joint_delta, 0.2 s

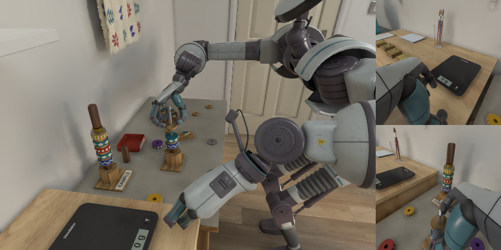R joints 117 29 -82 119 59 -62 87, 624 179 174, -18 45 -88, 95 32 -3, 22, tips 24 28 134, 26 86 136, 9 55 81. L joints 96 114 -69 131 60 -45 96, 544 557 183, 37 -33 -87, -66 -75 1, 36, tips 23 -19 141, 23 -97 143, 8 -54 93. Torso joints 333. Camera 516 907 605, 5 -86 -50, -100 -5 -2

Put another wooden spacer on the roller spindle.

R480503480501465517508485t500502499i500496499m500500500 L500501501500501500499499t500500500i500499501m500499500
